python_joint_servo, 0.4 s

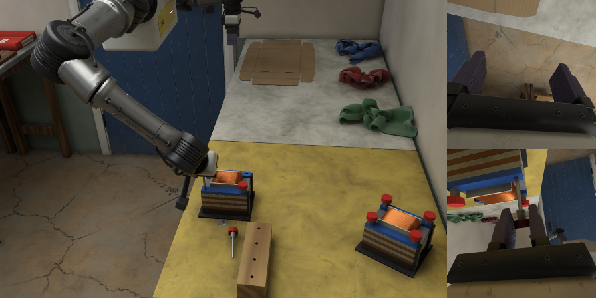R joints 44 97 -83 95 142 -63 -120, 286 -540 148, 2 68 -74, -100 3 0, 23. L joints -19 62 7 144 63 -103 44, 262 364 179, 0 0 -100, 0 -100 0, 94. Torso joints 406. Base. Camera 488 -1437 793, -13 83 -54, 99 13 -4
right.servo_j([0.773, 1.700, -1.454, 1.650, 2.482, -1.107, -2.089])
right.gripper.move(0.023)
left.servo_j([-0.331, 1.081, 0.127, 2.509, 1.105, -1.804, 0.769])
left.gripper.move(0.094)
torso.move(0.406)
base.move(0.000, 0.000, 0.000)

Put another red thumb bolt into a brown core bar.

right.servo_j([0.764, 1.680, -1.467, 1.632, 2.487, -1.092, -2.106])
right.gripper.move(0.000)
